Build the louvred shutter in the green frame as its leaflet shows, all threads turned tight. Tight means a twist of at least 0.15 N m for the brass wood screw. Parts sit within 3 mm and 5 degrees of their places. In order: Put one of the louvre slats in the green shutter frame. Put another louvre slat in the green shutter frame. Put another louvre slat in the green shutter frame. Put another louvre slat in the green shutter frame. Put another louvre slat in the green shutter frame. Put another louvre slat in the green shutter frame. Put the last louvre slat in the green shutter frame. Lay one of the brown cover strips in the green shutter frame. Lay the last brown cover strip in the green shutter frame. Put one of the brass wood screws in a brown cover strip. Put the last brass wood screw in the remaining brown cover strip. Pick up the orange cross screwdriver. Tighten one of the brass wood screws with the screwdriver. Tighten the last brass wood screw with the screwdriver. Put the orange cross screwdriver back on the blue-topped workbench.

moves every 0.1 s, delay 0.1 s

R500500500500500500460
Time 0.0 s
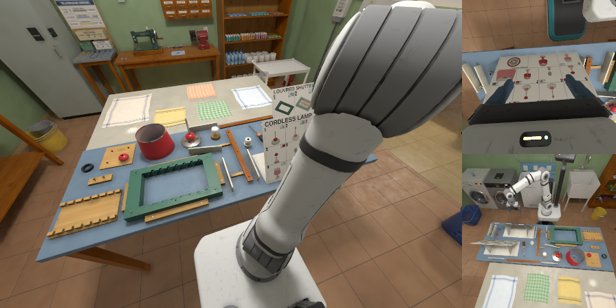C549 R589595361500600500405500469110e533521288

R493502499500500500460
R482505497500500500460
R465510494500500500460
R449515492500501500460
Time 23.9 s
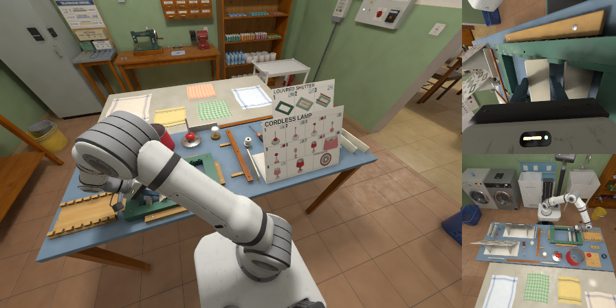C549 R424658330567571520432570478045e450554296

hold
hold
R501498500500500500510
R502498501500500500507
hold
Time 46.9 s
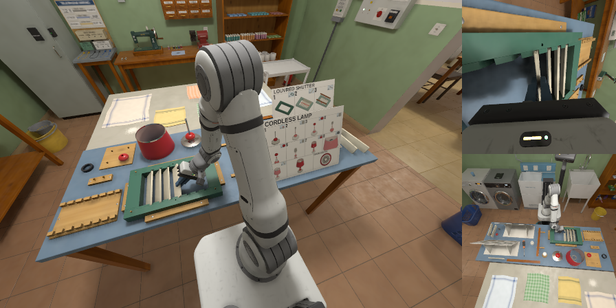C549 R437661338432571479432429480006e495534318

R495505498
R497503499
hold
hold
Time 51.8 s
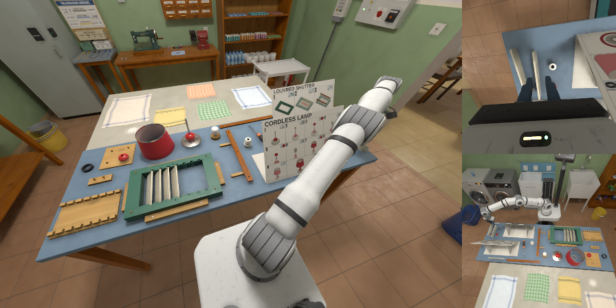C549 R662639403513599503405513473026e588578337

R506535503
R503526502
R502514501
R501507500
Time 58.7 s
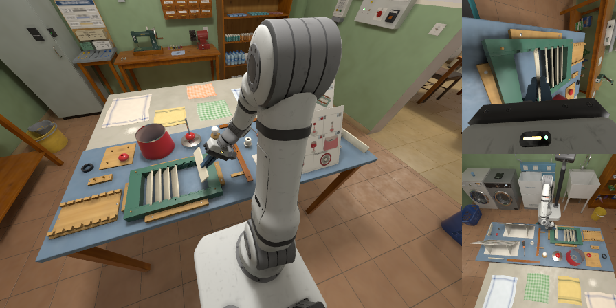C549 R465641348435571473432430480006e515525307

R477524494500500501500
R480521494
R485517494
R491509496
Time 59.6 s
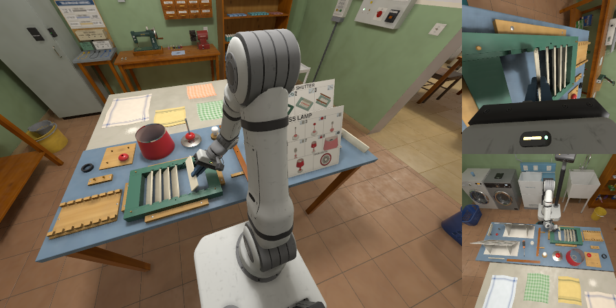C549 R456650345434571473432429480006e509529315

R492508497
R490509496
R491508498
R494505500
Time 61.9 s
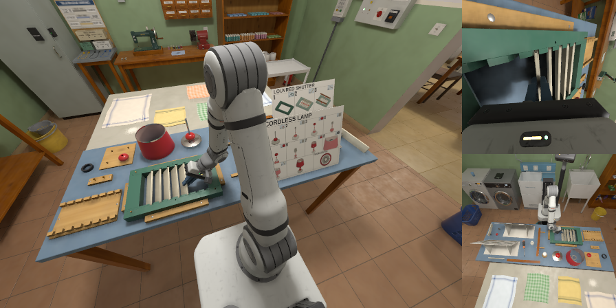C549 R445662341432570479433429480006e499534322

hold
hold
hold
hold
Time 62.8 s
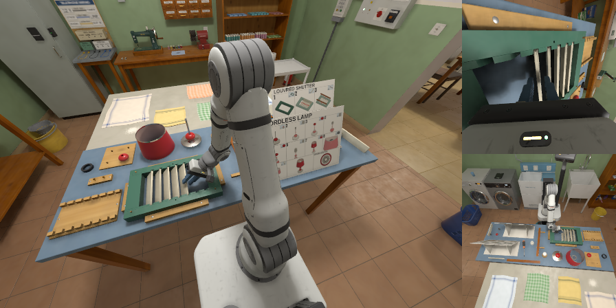C549 R450657342432571480432429480022e506530316

R556471504501499495500
R566479499502499493500
R571486495503499492500
R572490494503500491500
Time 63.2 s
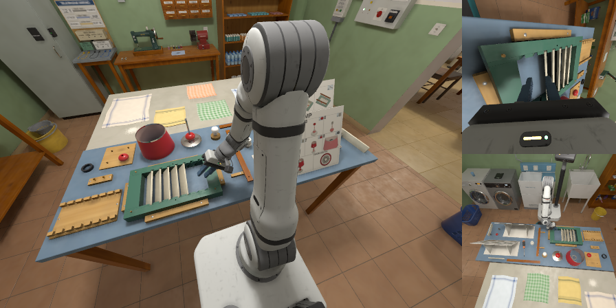C549 R473647343436575481428434478026e519523302

R572492494503499490500
R573492495504499490500
R574493497504499489500
R574493497503499489500
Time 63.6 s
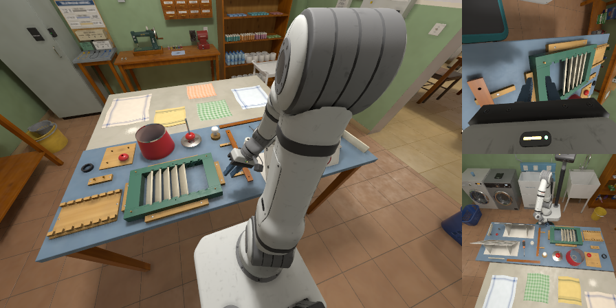C549 R502643341446583486421444474026e525521291

R574493499503499489500
R574493502503499489500
R574494504504499488500
R574495505504499488500
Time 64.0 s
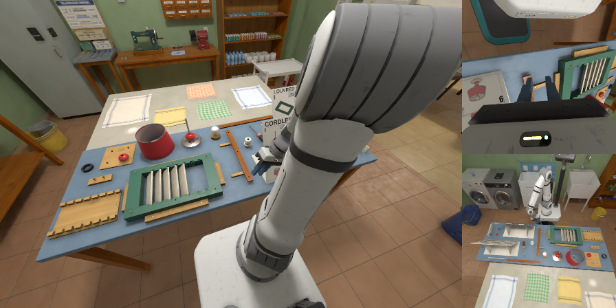C549 R532640341458590489414457471026e529520287

R575495508504499488500
R575495511504499487500
R574497515504499487500
R573498518504499487500
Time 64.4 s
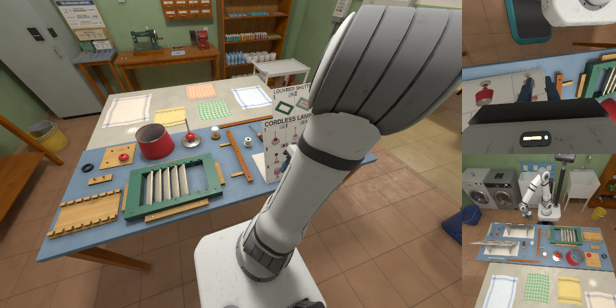C549 R561638344473596495409473468026e535521290

R574498522504499486500
R573498525504499486500
R571499527504499487500
R570500530504499487500
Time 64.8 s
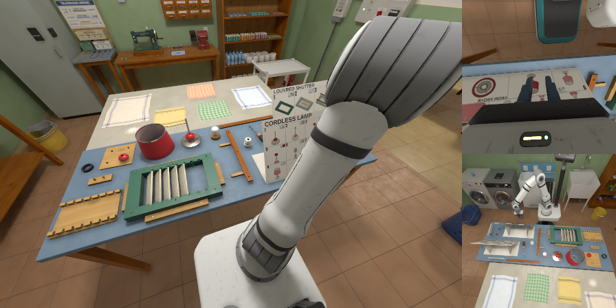C549 R591637352491600500406491466026e545525298

R569500533504498487500
R567499535504499488500
R566500538504499488500
R565500540504499488500
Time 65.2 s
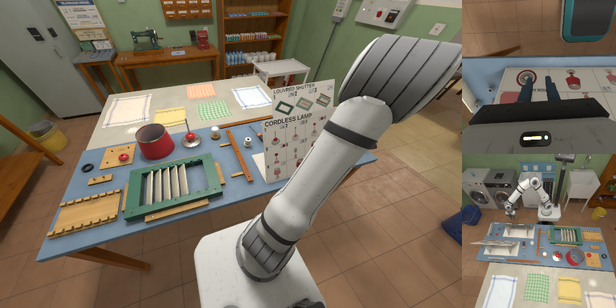C549 R618637365506600505407508465026e557532308

R564501542504499488500
R563501543504499489500
R562501545504499489500
R561501546504499489500
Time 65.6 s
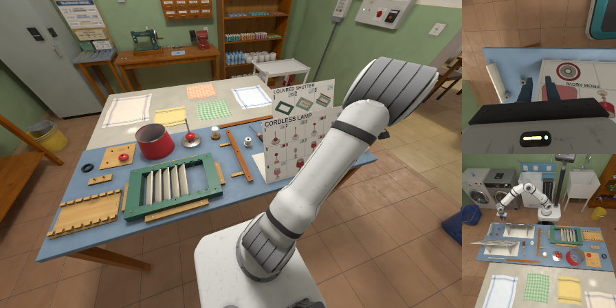C549 R644637381521597509409523464026e570544319

R559502545504499489500
R556506542503499490500
R547513534503499492500
R537521526502500495500
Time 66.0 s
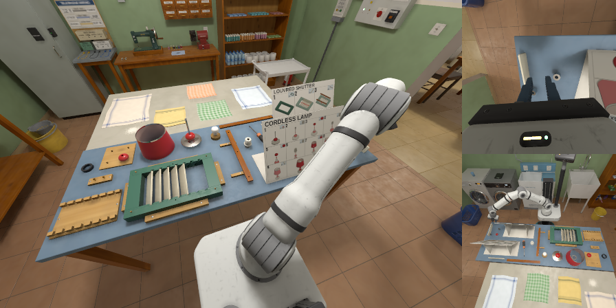C549 R667638398534593513414536465026e582561329

R528528518502500497500
R521531513501500498500
R514527509
R508519505
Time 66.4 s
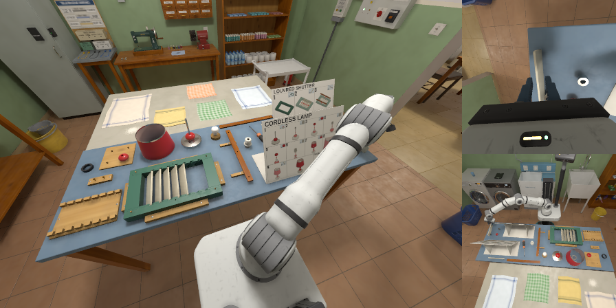C549 R677649404537592515415540465026e588576335

R504510502
R502504501
hold
R500501500
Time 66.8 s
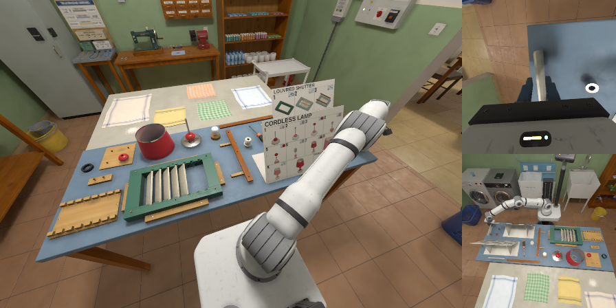C549 R679653405537592515415540465026e590578335

hold
hold
hold
R503509504
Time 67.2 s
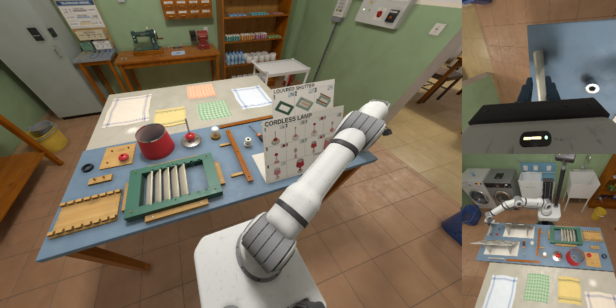C549 R679653405537592515415540465026e590578335

R507517508501499499500
R509523509
R508519506
R505511502500500500500
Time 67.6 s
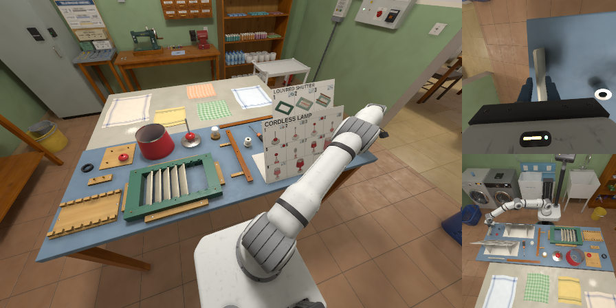C549 R682661408538591516416541465026e592586338

hold
R500500500
R500500500500500500474
R500500500
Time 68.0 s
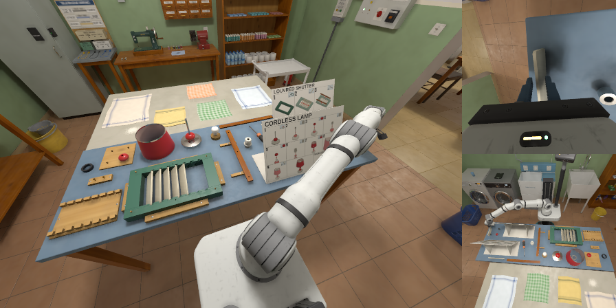C549 R683662408538591516416541465026e593588338

hold
hold
hold
hold
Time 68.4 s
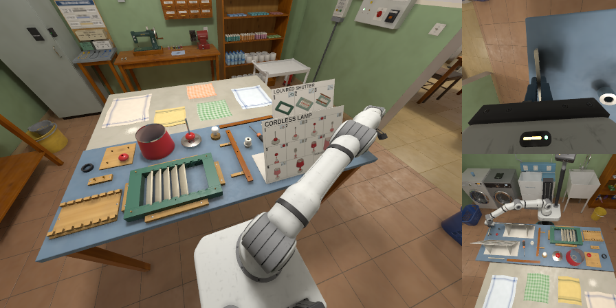C549 R683662408538591516416541465006e593588338

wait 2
R497488499
R494474498
R490453495
R486441493
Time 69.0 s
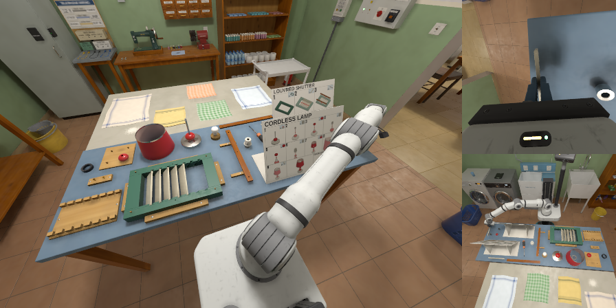C549 R681655407538591516416541465006e590581336

R482433489
R477432483499500502500
R473436475499500503500
R469441467498500504500
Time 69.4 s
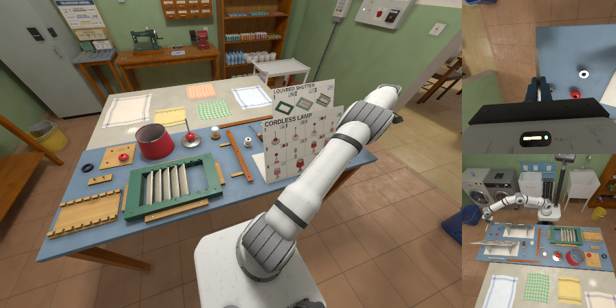C549 R674629402537592516416540465006e582561329

R464450459498500505500
R460458453497501506500
R458467447497501507500
R456473444497501507500
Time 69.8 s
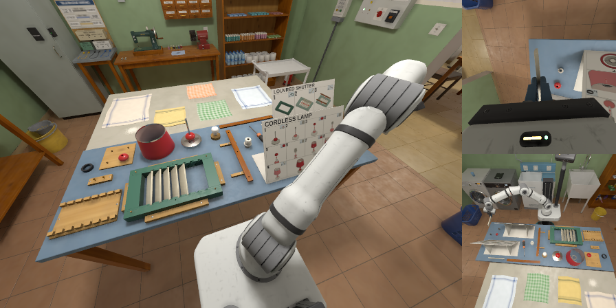C549 R659609386531594513413534464006e569540315

R453477443496500508500
R450479444496500509500
R447480447495501511500
R444481450495501512500
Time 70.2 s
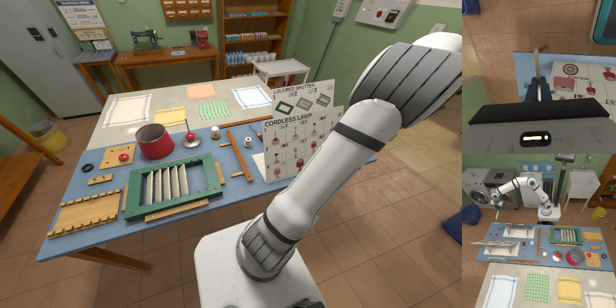C549 R639600363521597509410523463006e553527298

R440483454494501513500
R436486458494501514500
R431488464493501516500
R427491471492501518500
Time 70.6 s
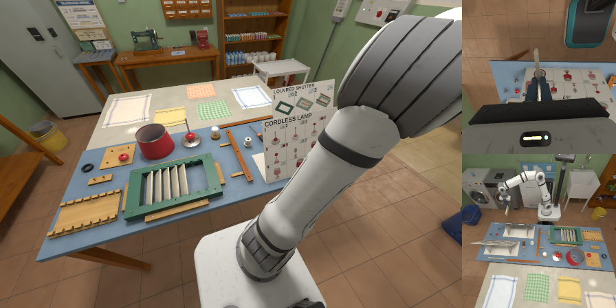C549 R615593346504600502407505464006e538521286

R424495481492501519500
R422499489491501520500
R421503497491501521500
R421507502491501520500
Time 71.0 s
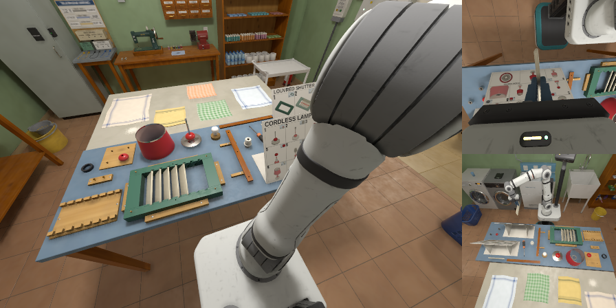C549 R584591338479597491409477466006e528519280

R422512505492501519500
R423516506493501517500
R426520507494501515500
R427523508495501513500
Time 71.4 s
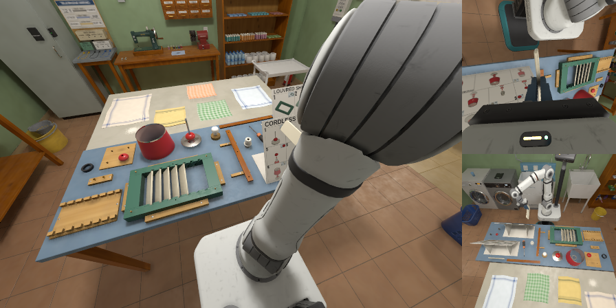C549 R553596340457588482417453471006e525519278

R429527508496501511500
R431530509496501510500
R433533510497501508500
R434536511497501507500
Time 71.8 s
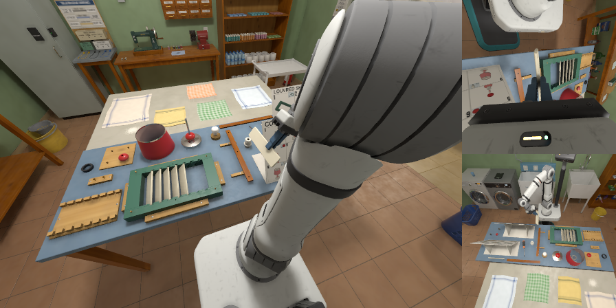C549 R524607344445580476424440475006e525519281

R435538511498501506500
R436538511498501506500
R436539511498501505500
R438539510499501505500
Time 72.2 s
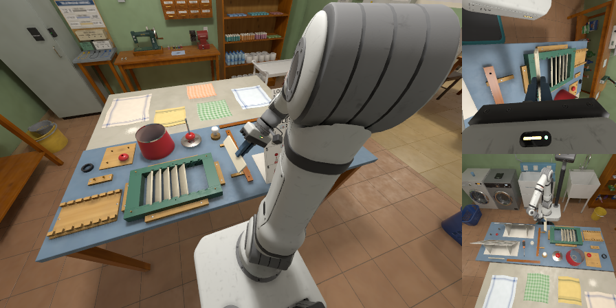C549 R498622348439575474429434477006e524521292

R446536506499501504500
R457532502499501503500
R467529499
R473527497500500502500
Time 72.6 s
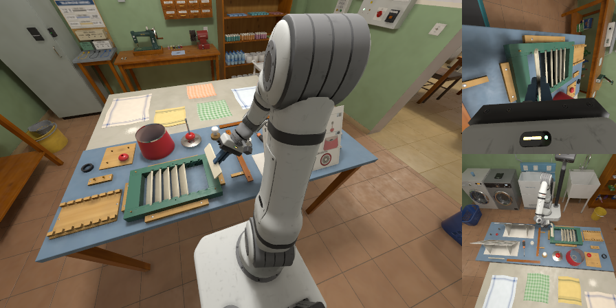C549 R478636349436571473431430479006e519524305

R476526496
R478526494
R482523494
R486518494
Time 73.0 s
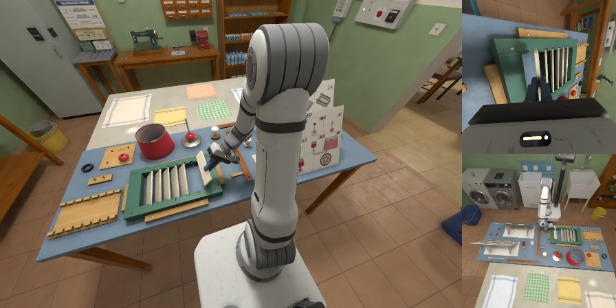C549 R468647347435571473432429479006e515528314

R492510497
R496504498
hold
R500500500
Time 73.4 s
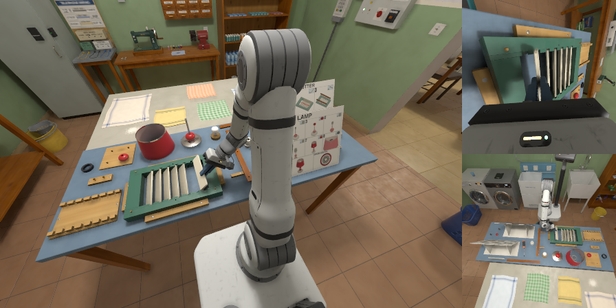C549 R465651346435571473432429479006e513529316

hold
hold
hold
R496502500
R493505500
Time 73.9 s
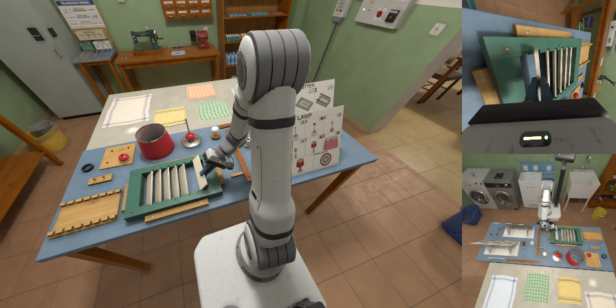C549 R465651346435571473432429479006e513529316

R491507500500501500500
R492508499
R494506500
R496504501
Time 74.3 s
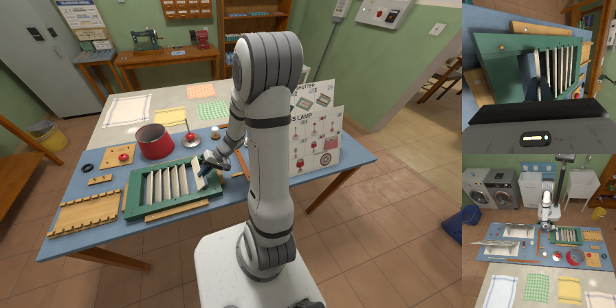C549 R462654346434571473432429479006e511530319

R496503500501501500500
R494505499502503501500
R491508498503503501500
R491510497503503501500
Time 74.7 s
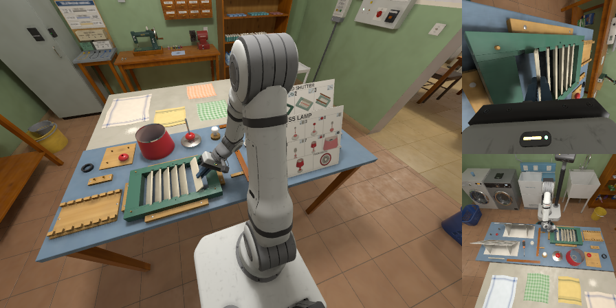C549 R460656346433571476432429480006e509531319

R489511496
R488512496501501500500
R490511497
R492508498
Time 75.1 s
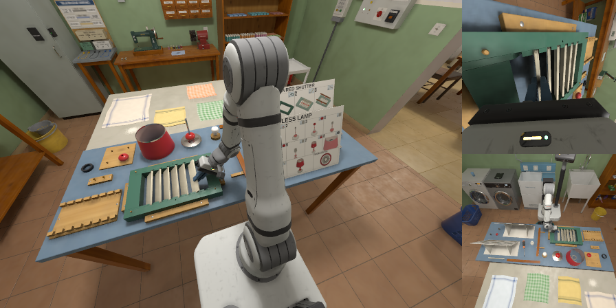C549 R456660344433571479432430480006e506533322

R495505499
R497503499
hold
R499501500
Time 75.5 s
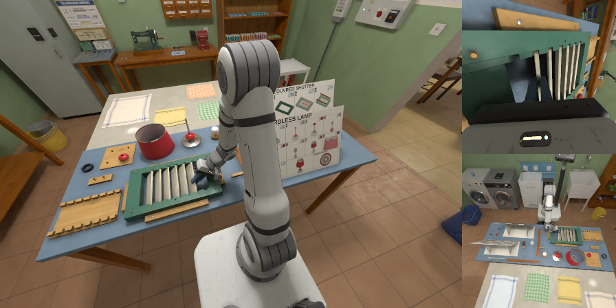C549 R454662343433571480432429480006e505534323

hold
hold
R500500500
hold
hold
hold
R500500500500500500516
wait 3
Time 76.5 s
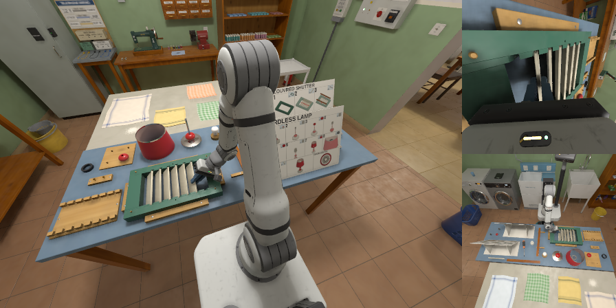C549 R454662343432571480432429480018e505534323

hold
hold
R503497501
R509490503
R519481506
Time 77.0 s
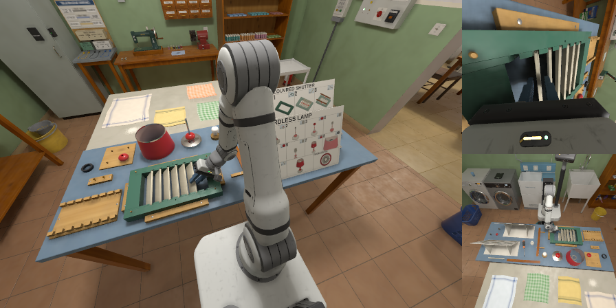C549 R455662344433571479432429480022e506533322

R529469512499502498500
R535461521496506494504
R533458535492513486500
R529459546488521479500
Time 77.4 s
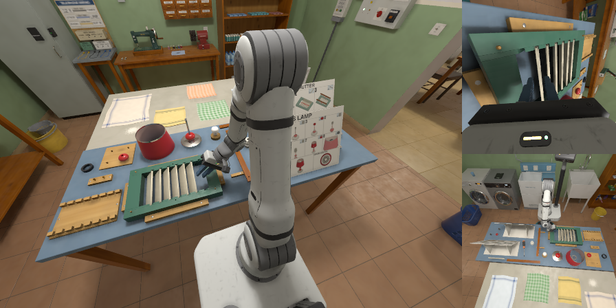C549 R466649350435573481428432486022e515526310

R524461554487527475500
R522463557488530474500
R521463558490532474500
R520463559493534475500
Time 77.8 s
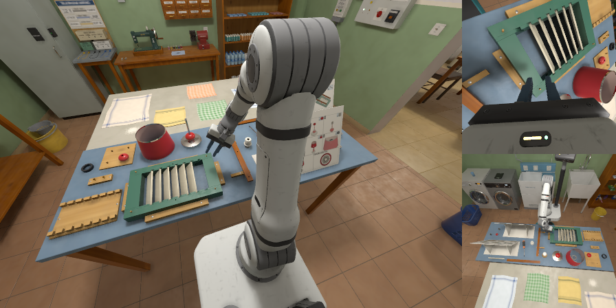C549 R476633371456589487412461526026e516525306

R521462558496535475500
R521463557498535476500
R519464555500534478500
R516469548502530482500
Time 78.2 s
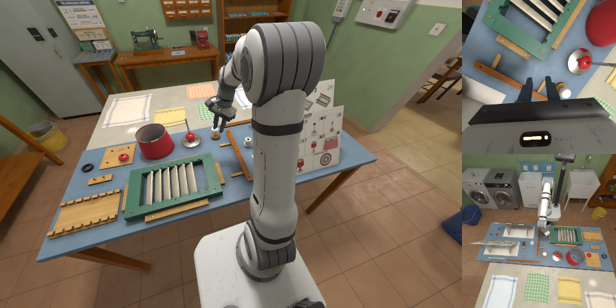C549 R485618394484599495426491567026e513527313

R512477535503523487500
R508486521502514492500
R504493510501507496500
hold
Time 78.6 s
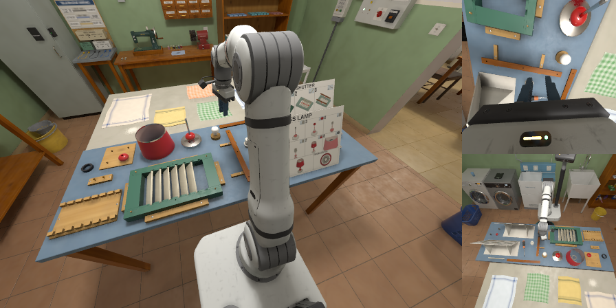C549 R490610407500600500447500585026e511530318

hold
hold
R499497500e500497499
R499491500e500491500
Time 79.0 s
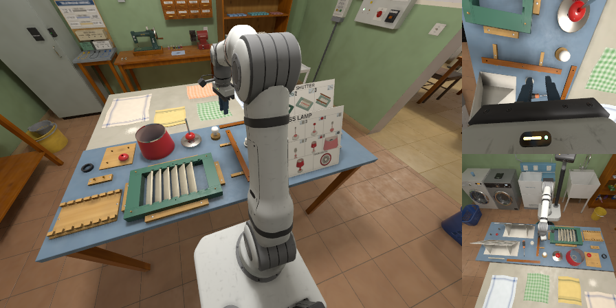C549 R490609407500600500448500586026e511530318

R500483500e500483500
R500476500e500478499
R500471500e500476498
R500473500e500477499
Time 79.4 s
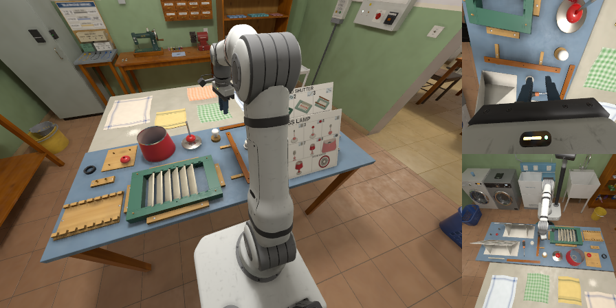C549 R490609407500600500448500586026e511529318

R500477500e500477499
R500478500e500477500
R500477500e500477499
R500477499e500477499
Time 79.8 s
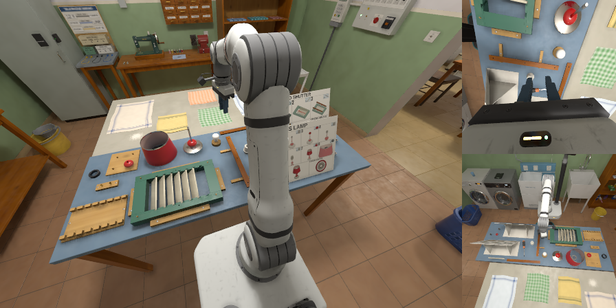C549 R490608407500600500448500586026e511529318

R500478499e500477499
R500478500e500477500
R500481500e500478501
R500487500e500481501
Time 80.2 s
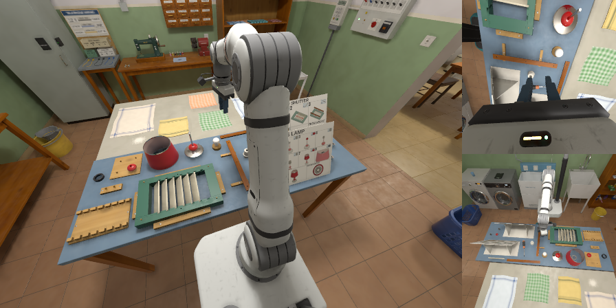C549 R490608407500600500448500586026e511529318

hold
hold
R500500500
hold
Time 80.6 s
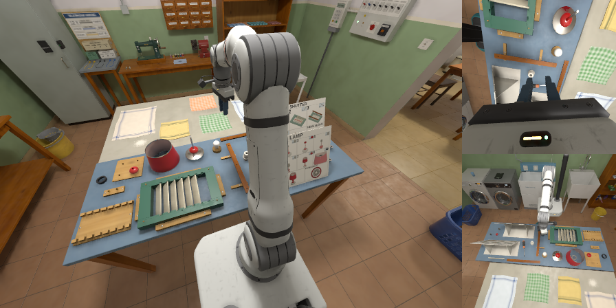C549 R490610407500600500448500586026e511530318

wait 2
B500500497
B499500491
B497500482
B496500470
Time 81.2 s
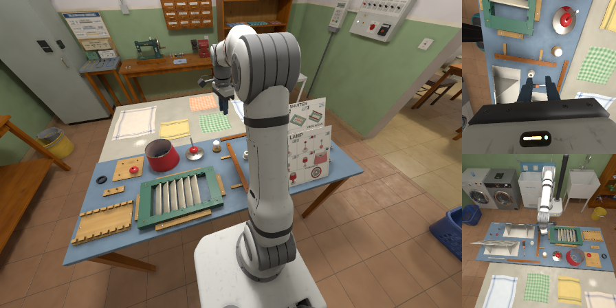C549 R490610407500600500448500586026e511530318

R502499499 B495500458
B493499447
R502500501 B492499436
B491498426
